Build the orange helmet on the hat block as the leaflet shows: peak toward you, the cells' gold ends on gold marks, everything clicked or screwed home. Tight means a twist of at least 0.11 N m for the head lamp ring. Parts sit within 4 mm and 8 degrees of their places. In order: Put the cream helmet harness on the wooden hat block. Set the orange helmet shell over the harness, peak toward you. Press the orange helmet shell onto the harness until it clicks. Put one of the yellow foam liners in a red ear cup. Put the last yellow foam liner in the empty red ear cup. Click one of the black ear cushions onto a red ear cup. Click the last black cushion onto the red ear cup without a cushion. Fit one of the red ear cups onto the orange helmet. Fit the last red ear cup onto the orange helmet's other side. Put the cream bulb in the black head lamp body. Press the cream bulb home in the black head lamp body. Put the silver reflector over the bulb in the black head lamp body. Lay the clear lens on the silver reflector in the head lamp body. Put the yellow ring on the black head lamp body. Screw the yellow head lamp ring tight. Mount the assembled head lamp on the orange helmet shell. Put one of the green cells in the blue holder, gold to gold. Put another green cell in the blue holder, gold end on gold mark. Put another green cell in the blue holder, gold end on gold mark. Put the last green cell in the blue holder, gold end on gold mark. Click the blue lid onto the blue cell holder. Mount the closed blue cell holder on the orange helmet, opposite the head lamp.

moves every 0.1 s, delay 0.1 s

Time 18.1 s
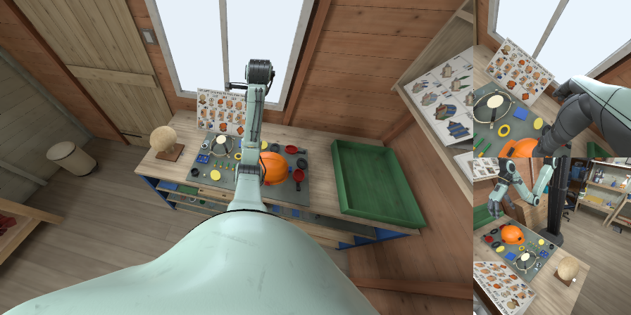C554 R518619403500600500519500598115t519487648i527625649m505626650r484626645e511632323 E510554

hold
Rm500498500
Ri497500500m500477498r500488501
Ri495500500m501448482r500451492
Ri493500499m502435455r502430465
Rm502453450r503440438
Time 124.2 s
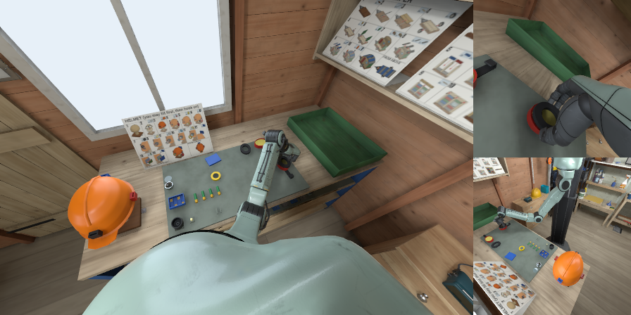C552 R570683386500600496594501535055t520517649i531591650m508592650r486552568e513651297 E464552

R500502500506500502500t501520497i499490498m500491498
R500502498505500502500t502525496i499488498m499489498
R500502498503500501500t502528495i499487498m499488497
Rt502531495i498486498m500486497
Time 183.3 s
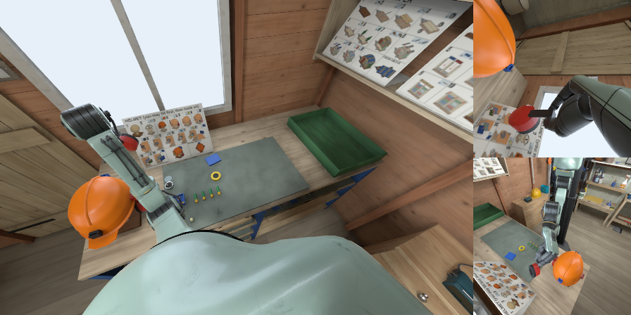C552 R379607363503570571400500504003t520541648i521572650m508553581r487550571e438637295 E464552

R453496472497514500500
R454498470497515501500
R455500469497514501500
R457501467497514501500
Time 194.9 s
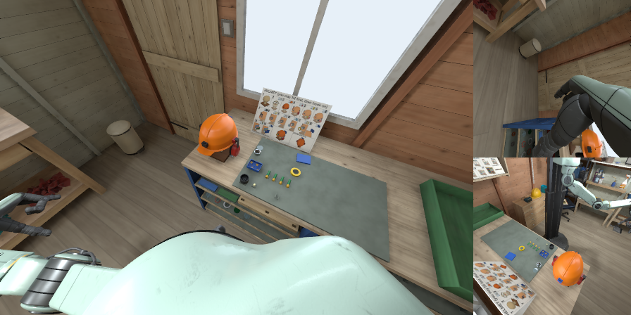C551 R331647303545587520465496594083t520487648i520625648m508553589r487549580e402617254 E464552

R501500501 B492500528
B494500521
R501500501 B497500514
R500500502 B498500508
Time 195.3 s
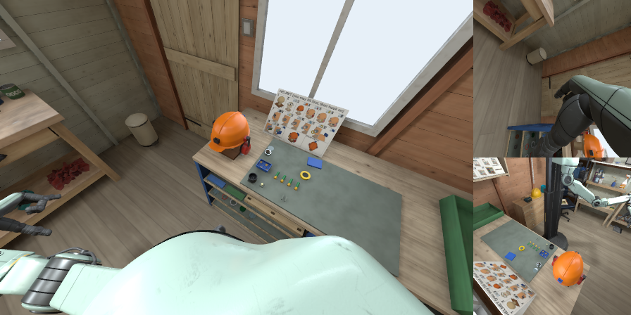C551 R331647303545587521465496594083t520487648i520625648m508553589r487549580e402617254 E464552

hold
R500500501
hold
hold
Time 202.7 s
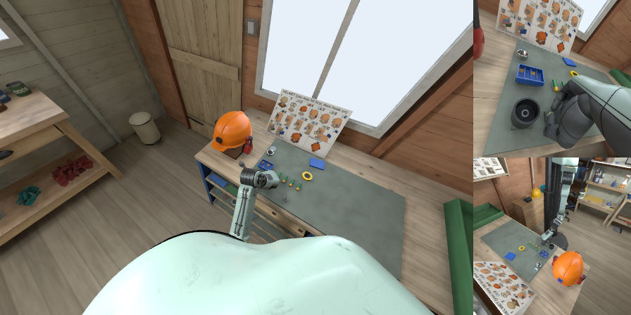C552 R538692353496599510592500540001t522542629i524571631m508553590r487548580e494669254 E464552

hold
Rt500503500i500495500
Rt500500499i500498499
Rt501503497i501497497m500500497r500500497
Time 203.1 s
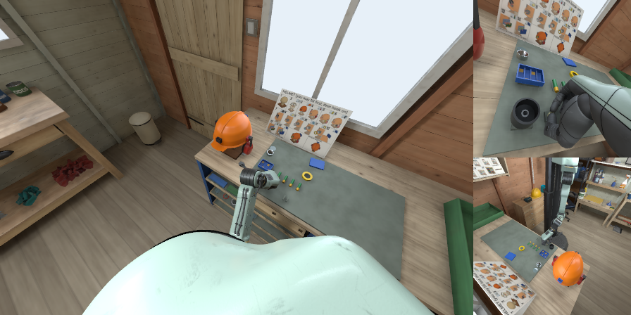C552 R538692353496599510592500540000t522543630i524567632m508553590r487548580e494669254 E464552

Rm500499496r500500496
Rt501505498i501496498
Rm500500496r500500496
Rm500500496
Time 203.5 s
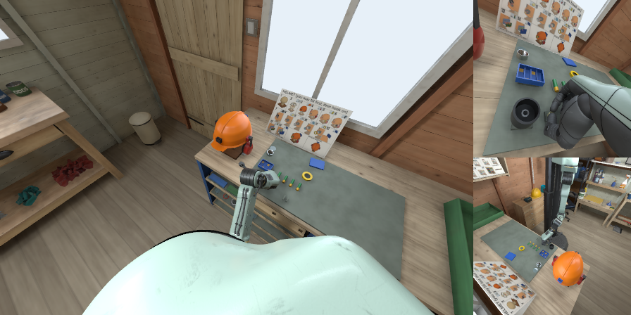C552 R538692353496599510592500540000t522543628i525567631m508552586r487548576e494669254 E464552

Rm500500496r500500497
Rm500500496r500501497
R500499500
R500497500m500501497r500501498
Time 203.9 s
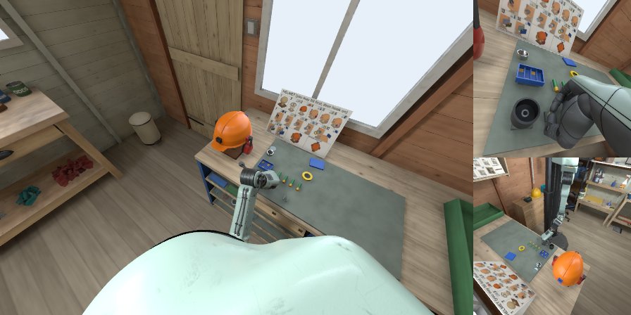C552 R538692353496599510592500540000t522543629i525567631m508552581r487549572e494669254 E464552

R499493500r500501498
R496486503
R491480506
R484478511
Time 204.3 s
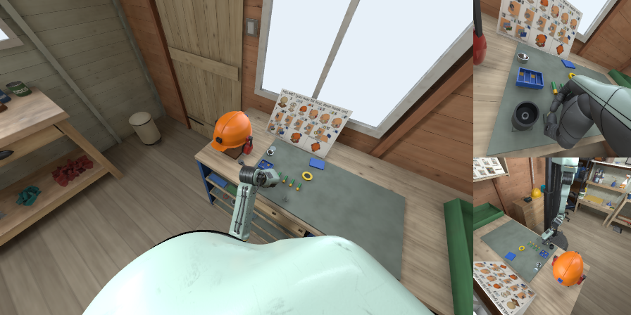C552 R536687354496599510592500540000t522543629i525567631m508553578r487550570e494669256 E464552

R480479515
R479486515
R481494514
R488500509
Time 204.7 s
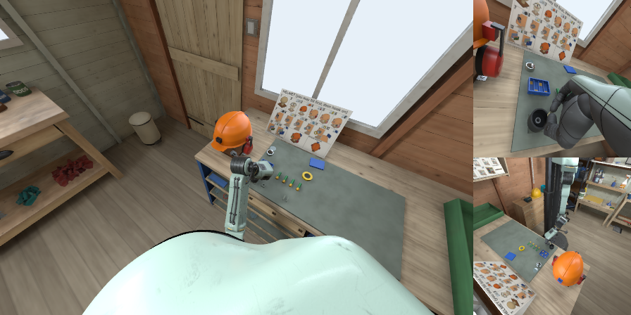C552 R529680359496599510592500540000t522543629i525567631m508553578r487550569e494668264 E464552

R494504504
R498503501
hold
hold
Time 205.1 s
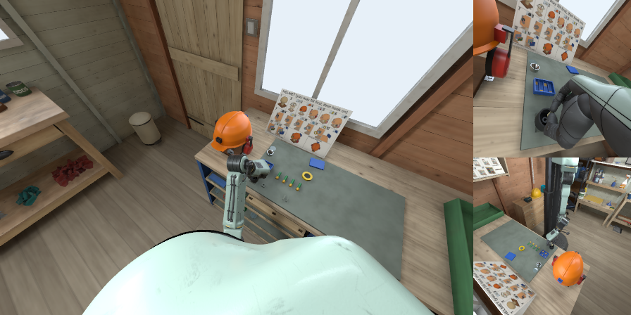C552 R525681361496599510592500540000t522543629i525567631m508553578r487550569e494667266 E464552

hold
hold
R501504500
R501508500
R500510500
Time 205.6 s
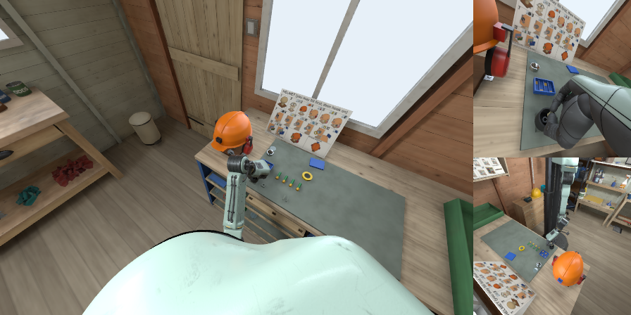C552 R526682361496599510592500540000t522543629i525567631m508553578r487550569e494667265 E464552

R500509499
R500506499
R500503500t500503499i500497499
Rt500501500i500499500
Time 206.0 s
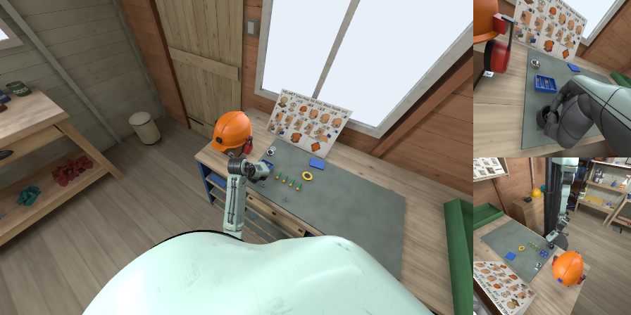C552 R526686361496599510592500540000t522543629i525567631m508553578r487550569e493668263 E464552

Rt500499500i500501500
R500500500
Rt500498500i500502500
Rt500496500i499505500m500499505r500499504
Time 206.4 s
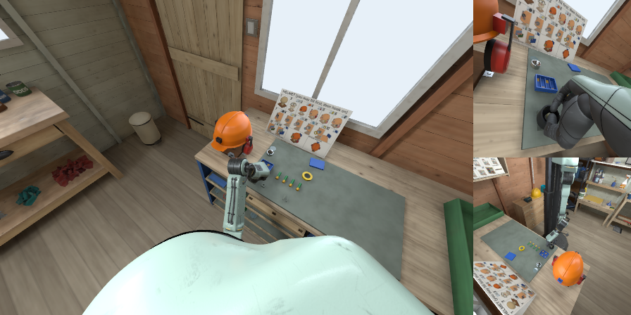C552 R526686361496599510592500540000t522542629i525568631m508553578r487550569e493668263 E464552

Ri499505500m500500507r500499507
Rt500499500m500499508
Rm500500505r500499505
hold
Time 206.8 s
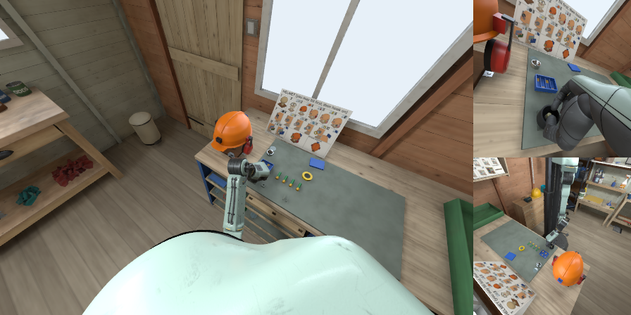C552 R526686361496599510592500540004t522539629i524573631m508552586r487549576e493668263 E464552

hold
Rr500500501
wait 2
R500497500i500501499
R500493500
R500488500m500500501
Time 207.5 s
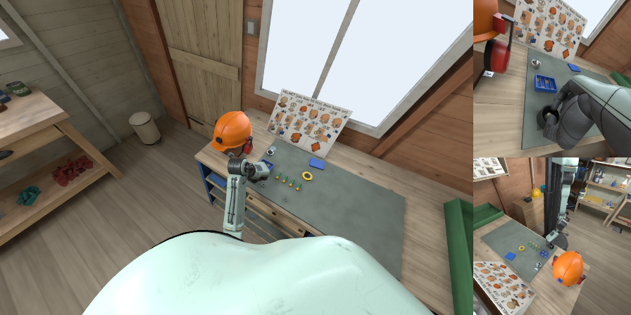C552 R526685361496599510592500540004t522540629i524573631m508552587r487548578e493668263 E464552

R500485500m499500502r500500501
R500487500
R500490500
hold
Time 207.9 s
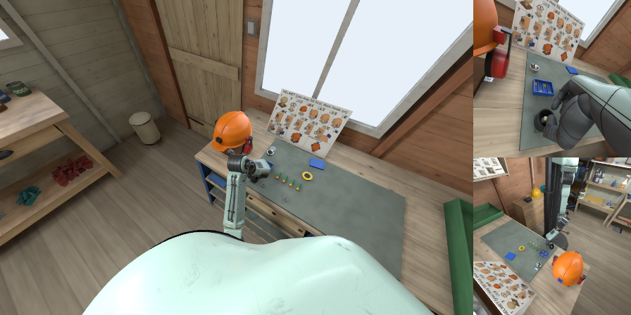C552 R526680361496599510592500540004t522540629i524574630m508552589r487548579e494667266 E464552

hold
R500500500
hold
Ri500500501
Rt514505503i499507505m500499505r500500502
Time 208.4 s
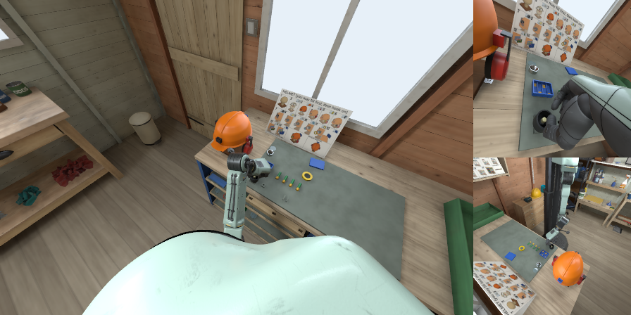C552 R526678361496599510592500540004t522540629i524574630m507552589r487548579e494667267 E464552

Rt541524499i496545511m499511535r500499519
Rt554545486i502577500m497561560r496530556
Rt543560469i510578485m498615538r492591556
Rt511562460i510548480m499612501r492617521
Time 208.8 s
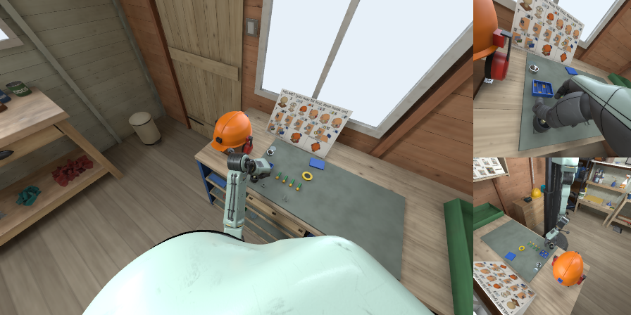C552 R526678361496599510592500540020t571570625i522634640m506584643r485558621e494667267 E464552

Rt493543468i509518488r495596480
Rt491520484i504508492r499533483
Rt495502499i499492508m500500499r500506494
Rt497483511i490458527m499456520r501470517
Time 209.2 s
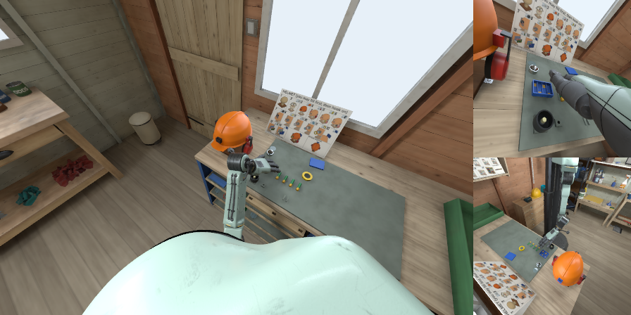C552 R526678361496599510592500540031t575621588i533667621m505676630r478666624e494667267 E464552

Rt486465517i489417532m500398505r504420514
Rt472451511i494406517m502389464r508390474
Rt462450497i499437502m504426441r507415444
Rt470465491i500472496r505464444
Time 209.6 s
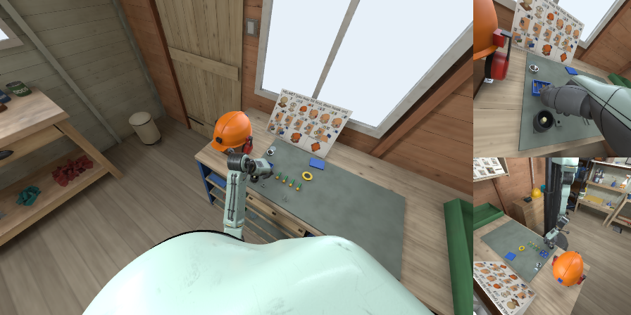C552 R526678361496599510592500540000t553582605i522577654m506563620r484564623e494667267 E464552

Rt483482494i500493498
Rt490494497i501496499m500499496r500500491
Rt496499498
R500499500499500500500t498499498m500500499
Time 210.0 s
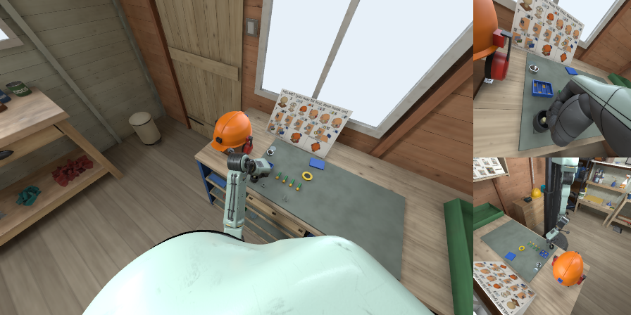C552 R526678361496599510592500540000t529553599i523560650m508552590r487548581e494667267 E464552

R499498500498500499500r500500499
R499497500497500498500t499500498
R499496500495501498500
R498496500495501498500
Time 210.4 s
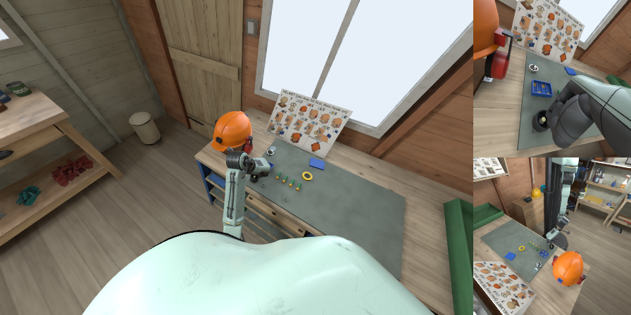C552 R526678361498600506592500540000t528553597i523558649m508552590r486548580e494667268 E464552

R498497501495500498500
hold
R500501500
hold
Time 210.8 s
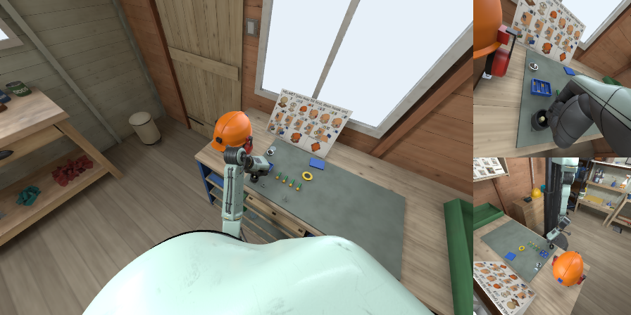C552 R525677361500600500592500540000t527553596i523558649m508552590r486548580e493665272 E464552

hold
hold
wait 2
R500504500499500499500
R500509500
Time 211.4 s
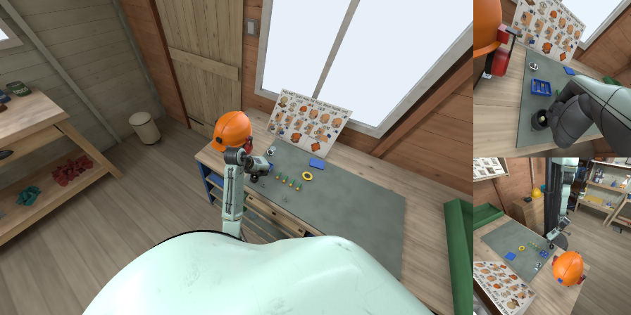C552 R525677361500600501592500539000t527553596i523558649m508552590r486548580e493666272 E464552

R500511499
R500512499
R499511499500499500500
R499510499
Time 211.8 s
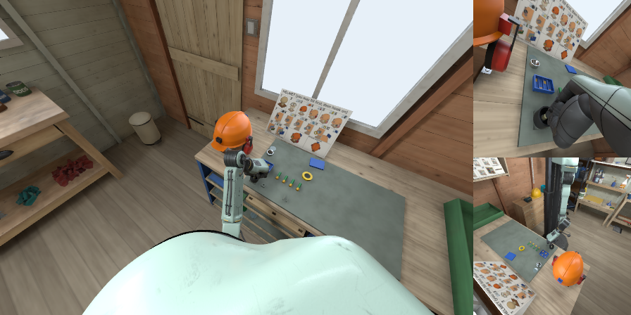C552 R525682361500600499592500540000t527553596i523558649m508552590r486548580e493666270 E464552

R498511498
R497514498
R497515498
R497517498
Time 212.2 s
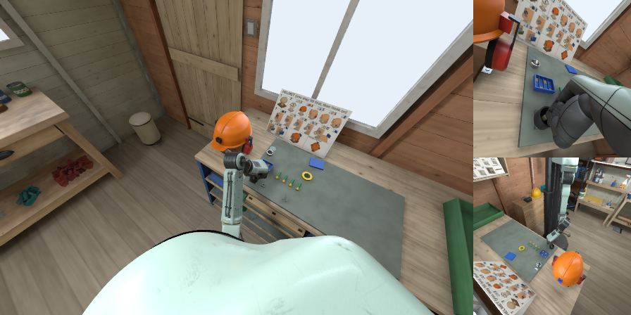C551 R525683362501600501592498540000t527553596i523557649m508552590r486548580e493667269 E464552

hold
R496517498
Ri499502501
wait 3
R497512498i499503501
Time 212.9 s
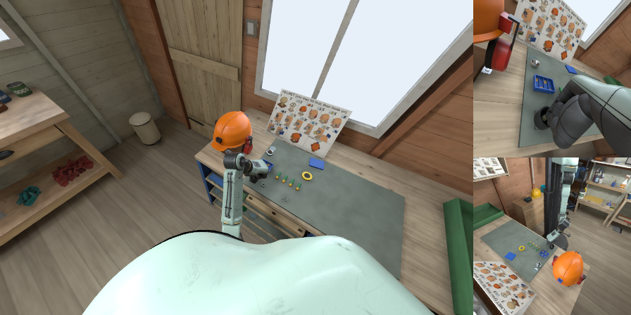C551 R525683362501600502592498540000t527552597i523556649m508552590r486548580e493667269 E464552

R498506499
R499498500
R500489501
R501484501
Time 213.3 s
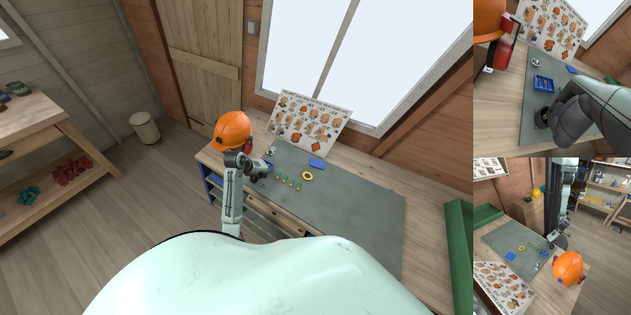C552 R525682361500600500592500540000t527553597i523559649m508552590r486548580e493666269 E464552

R501486500i500499500
R500493499
R500497500i500499500
Ri500499500
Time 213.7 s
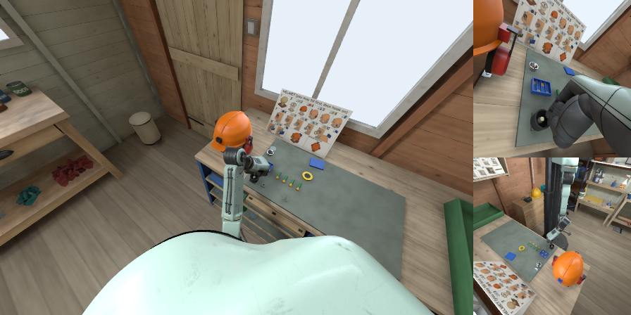C552 R525677361500600500592500540000t527553596i523558649m508552590r486548580e493666272 E464552

hold
hold
R499505500
R499510499
R499512499501501501500
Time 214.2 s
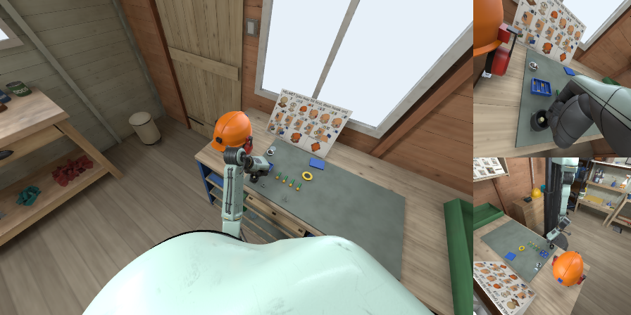C552 R525678361500600499592500540000t527553596i523557649m508552590r486548580e493666272 E464552

R499512499
R499512499500500500500
R498511499
R497513498
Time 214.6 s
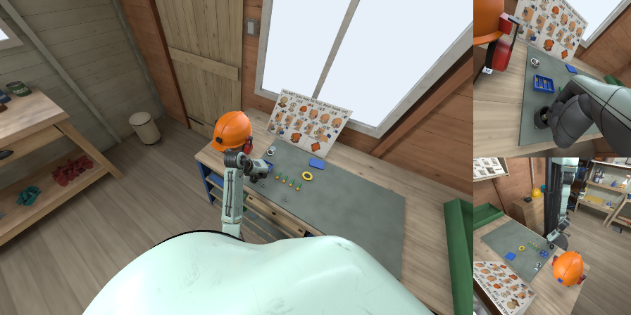C551 R525682361500600501592500540000t527553596i523557649m508552590r486548580e493666269 E464552

R497517498
R497520498
R495521498
R495521498
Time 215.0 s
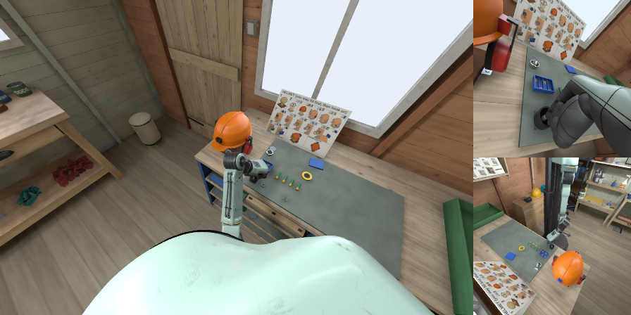C551 R525683362501600503592498539000t527553596i523555648m508552590r486548580e493667269 E464552

Ri500503501
hold
hold
R496517499
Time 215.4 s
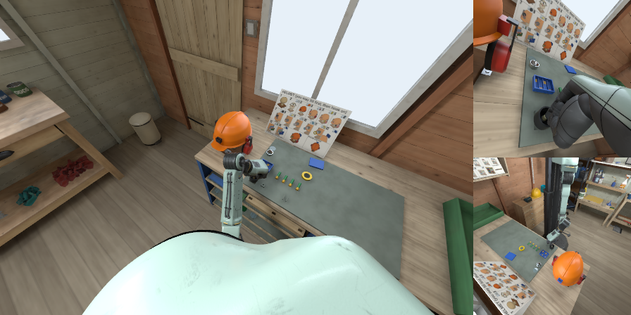C551 R525682362501600503592498539000t527553596i524556648m508552590r486548580e493667269 E464552

R497511499
R498502500i499502501
R500492501
R501486501i499501500
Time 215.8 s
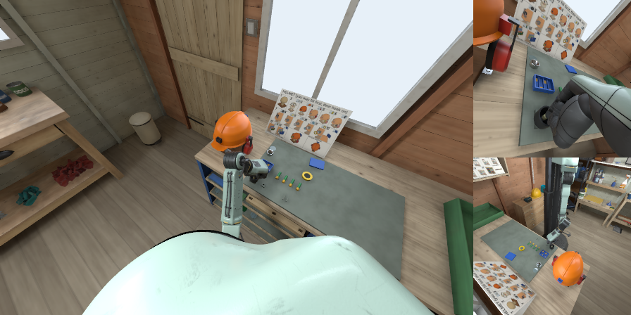C551 R524682361500600501592499540000t527553596i523558649m508552590r486548580e493667269 E464552

R501485500i500501500
R500492499i500501500
hold
hold
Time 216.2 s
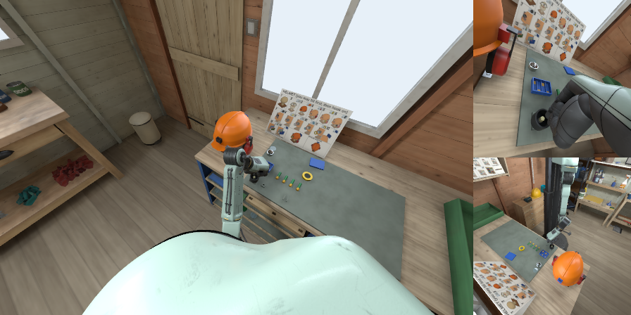C552 R525677361500600500592500540000t527552597i523557649m508552590r486548580e493666272 E464552

hold
hold
R500504500
R500508500
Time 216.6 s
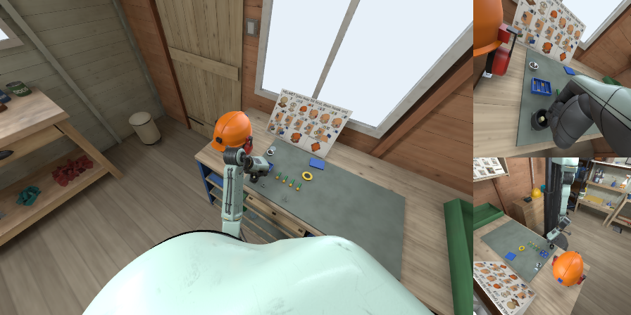C552 R525677361500600500592500540000t527552597i523556649m508552590r486548580e493666272 E464552

R500510500
R500511500
R499511499
R499510499
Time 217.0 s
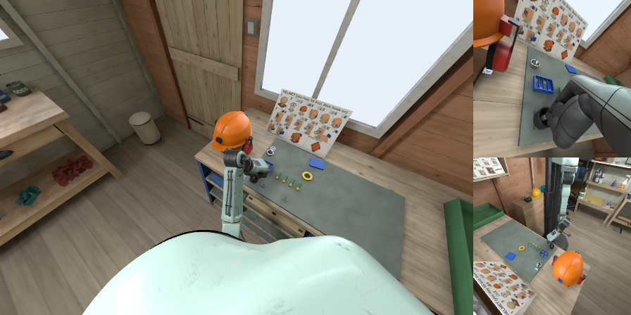C552 R525682361500600500592500540000t527552597i523556649m508552590r486548580e493666270 E464552

R499508499
R498512498
R497516498
R497519498i500502501
